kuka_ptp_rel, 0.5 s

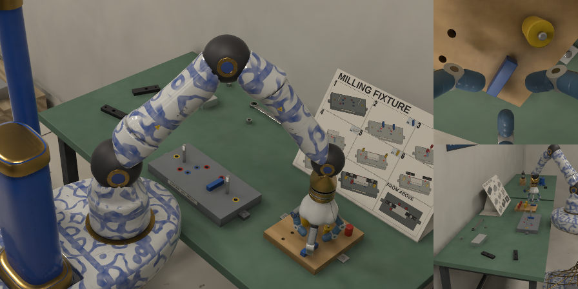R joints 32 37 -12 105 12 40 39, 405 -300 54, 0 1 -100, 0 -100 -1, 43, tips 0 -30 133, 25 15 133, -25 15 133. Torso joints 575. Base. Camera -577 -969 1196, 56 58 -60, 74 -67 4

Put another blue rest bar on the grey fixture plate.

PTP_REL {A1 1.05, A2 3.75, A3 0.97, A4 0.09, A5 1.12, A6 -3.83, A7 -1.23}
GRIP(23.9)
SET_thumb({thumb_x 0.0, thumb_y 6.6, thumb_z 0.0})
SET_index({index_x -6.6, index_y -3.8, index_z 0.0})
SET_middle({middle_x 6.6, middle_y -4.2, middle_z 0.0})
